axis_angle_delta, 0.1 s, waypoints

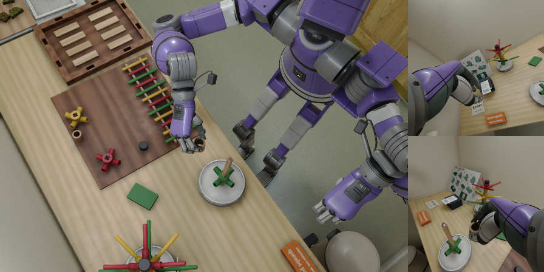R 493 -24 268, -16 49 -86, 94 34 1, 22, tips 15 27 124, 24 64 125, 6 65 125, -11 43 56. L 451 318 449, 0 0 -100, -100 0 0, 14, tips 15 -32 124, 23 -61 125, 6 -61 125, -10 -40 66. Base. Camera 817 237 1266, -32 -25 -92, -72 69 6

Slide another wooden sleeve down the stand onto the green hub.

right position: -1.4 3.1 1.2; rotation: -0.01 0.04 1.00 6.3; gripper: 0.8; thumb: 0.3 2.7 -1.0; index: -0.2 -1.3 -0.4; middle: 0.0 -1.3 -0.5; ring: 0.0 0.0 0.0
left position: 0.0 0.0 -0.1; rotation: 0.92 -0.23 -0.32 0.1; gripper: 1.4; thumb: 0.0 0.0 0.0; index: 0.0 0.0 0.0; middle: 0.0 0.0 0.0; ring: 0.0 0.0 0.0
base: 0.0 0.0 0.0
